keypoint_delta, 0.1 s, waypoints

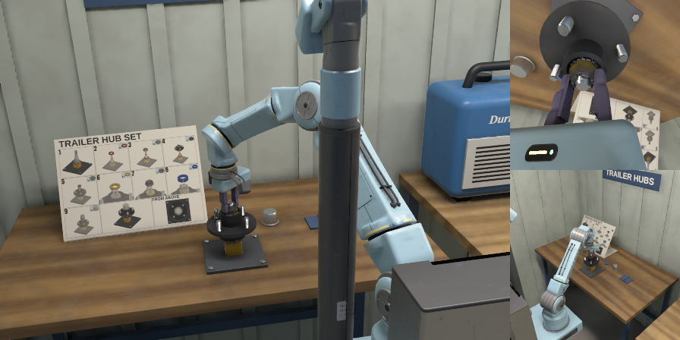R -101 639 1265, 0 100 0, -67 0 -74, 27. Base. Camera 791, -2 39 92, 100 4 0

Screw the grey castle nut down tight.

R498500500487500474516500524 B500500500
